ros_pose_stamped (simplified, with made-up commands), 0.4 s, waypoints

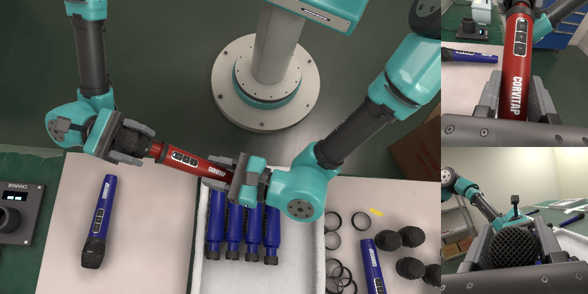R 767 -49 1010, -6 93 37, 99 11 -12, 51. L 735 88 936, 17 -97 -17, -99 -17 0, 35. Camera 893 179 1664, -28 -13 -95, -45 89 1
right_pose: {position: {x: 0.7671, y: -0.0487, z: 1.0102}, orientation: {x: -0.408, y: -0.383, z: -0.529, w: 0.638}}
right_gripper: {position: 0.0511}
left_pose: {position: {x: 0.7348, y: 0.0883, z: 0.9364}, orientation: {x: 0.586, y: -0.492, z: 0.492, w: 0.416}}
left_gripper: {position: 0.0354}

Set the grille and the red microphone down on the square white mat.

right_pose: {position: {x: 0.7749, y: -0.0849, z: 1.0229}, orientation: {x: -0.446, y: -0.385, z: -0.540, w: 0.602}}
right_gripper: {position: 0.0452}
left_pose: {position: {x: 0.7310, y: 0.1079, z: 0.9362}, orientation: {x: 0.675, y: -0.455, z: 0.438, w: 0.382}}
left_gripper: {position: 0.0255}
